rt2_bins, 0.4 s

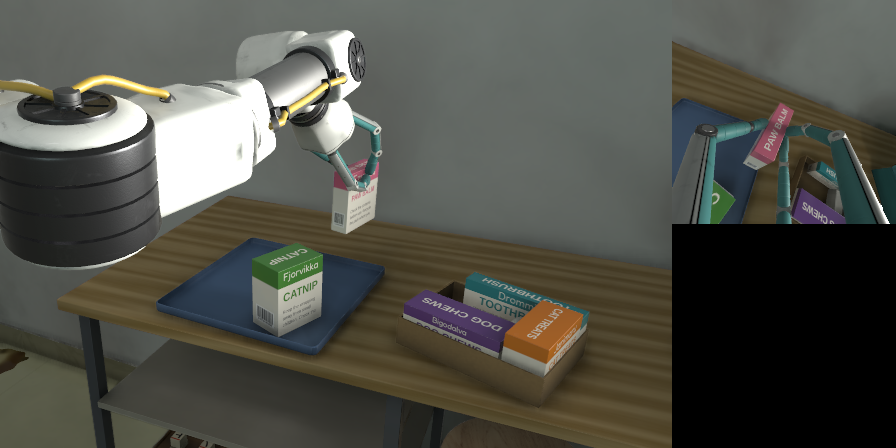R 532 -633 219, 75 -20 -63, -26 -97 0, 18, tips 0 -33 199, 6 3 198, -6 3 198. Base. Camera -368 -848 510, 89 26 -38, 29 -96 4

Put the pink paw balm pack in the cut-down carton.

0 119 56 125 129 127 115 251 128 128 128 128 128 128 128 128 128 128 128 128
